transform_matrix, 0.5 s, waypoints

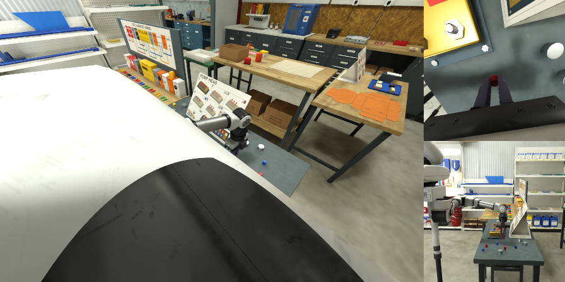R 610 322 57, 1 1 -100, 100 0 1, 16. Base. Head 48 46. Camera 224 60 612, 47 52 -72, 75 -67 0
matrix: -0.003 1.000 0.013 0.610 1.000 0.003 0.008 0.322 0.008 0.013 -1.000 0.057; gripper: 0.016
base: 0.000 0.000 0.000
head: 0.842 0.797

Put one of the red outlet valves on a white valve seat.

matrix: -0.005 1.000 0.012 0.595 1.000 0.004 0.007 0.419 0.007 0.012 -1.000 0.115; gripper: 0.010
